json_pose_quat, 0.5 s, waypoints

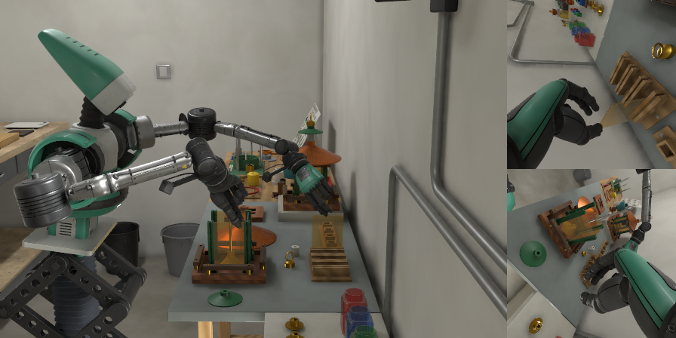R 471 -297 241, 46 6 -88, -14 99 0, 19, tips 15 30 125, 23 64 126, 6 64 125, -10 40 66, -21 40 60. L 707 70 157, 64 0 -77, 0 100 0, 20, tips 15 -29 125, 24 -64 125, 7 -64 125, -10 -40 66, -21 -40 59. Base. Camera 573 -1692 700, -4 97 -23, 100 4 -1
{"right": {"position": [0.471, -0.297, 0.241], "rotation": [0.239, -0.068, 0.968, 0.015], "gripper": 0.019, "thumb": [0.015, 0.030, 0.125], "index": [0.023, 0.064, 0.126], "middle": [0.006, 0.064, 0.125], "ring": [-0.010, 0.040, 0.066], "little": [-0.021, 0.040, 0.060]}, "left": {"position": [0.707, 0.070, 0.157], "rotation": [0.342, -0.001, 0.940, 0.001], "gripper": 0.020, "thumb": [0.015, -0.029, 0.125], "index": [0.024, -0.064, 0.125], "middle": [0.007, -0.064, 0.125], "ring": [-0.010, -0.040, 0.066], "little": [-0.021, -0.040, 0.059]}, "base": [0.000, 0.000, 0.000]}

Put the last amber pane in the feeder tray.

{"right": {"little": [-0.021, 0.039, 0.060]}, "left": {"position": [0.707, 0.071, 0.124], "ring": [-0.010, -0.041, 0.066], "little": [-0.021, -0.039, 0.059]}}
